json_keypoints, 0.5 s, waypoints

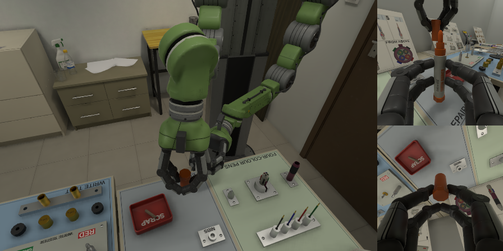R 643 -367 187, 28 -8 -96, 27 96 0, 15, tips 19 -14 146, 18 17 146, -18 5 143, -18 -5 143. L 530 -308 100, 81 -59 0, -59 -81 0, 14, tips 18 14 146, 18 -16 146, -18 -16 146, -18 15 146. Base. Camera 903 -391 564, -76 10 -65, 14 99 0
{"right": {"points": [610.2, -357.7, 302.0, 638.7, -384.3, 187.1, 648.3, -350.5, 187.1], "thumb": [18.6, -14.2, 146.1], "index": [18.4, 17.0, 146.1], "middle": [-18.4, 5.2, 142.8], "ring": [-18.4, -4.6, 142.9]}, "left": {"points": [433.0, -236.8, 99.9, 519.5, -321.6, 100.0, 539.8, -294.0, 99.9], "thumb": [18.0, 14.4, 146.3], "index": [18.4, -16.0, 145.7], "middle": [-18.4, -16.0, 145.5], "ring": [-18.4, 14.6, 145.6]}, "base": [0.0, 0.0, 0.000]}

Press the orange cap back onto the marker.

{"right": {"points": [536.4, -314.8, 355.4, 565.6, -334.5, 240.2, 571.3, -314.7, 240.1], "thumb": [18.5, 9.8, 134.1], "index": [18.4, -18.0, 127.1], "middle": [-18.4, -18.8, 128.8], "ring": [-18.4, 19.3, 127.9]}, "left": {"points": [433.4, -236.1, 100.0, 524.1, -315.4, 99.9, 536.2, -298.9, 99.8], "thumb": [18.6, -14.1, 130.9], "index": [19.4, 26.9, 115.7], "middle": [-17.4, 26.0, 118.5], "ring": [-17.4, -25.3, 119.5]}, "base": [0.1, 0.1, 0.000]}
